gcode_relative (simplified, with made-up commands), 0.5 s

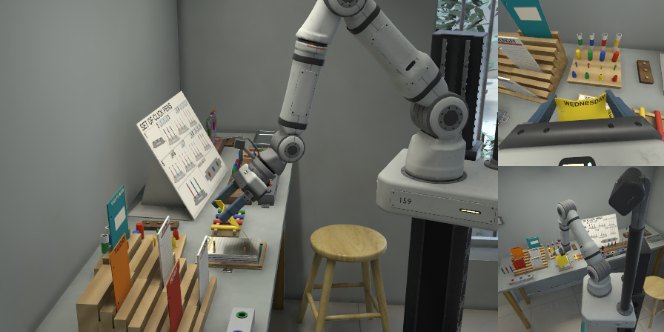R 421 -428 918, 48 -57 -67, -78 -62 -3, 92. Base. Camera 1723 303 1531, -85 -43 -32, -45 89 0

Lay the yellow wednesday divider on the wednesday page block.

G91 G1 X-10.4 Y-18.0 Z-24.3 A16.0 B4.7 C-10.8 S91.8
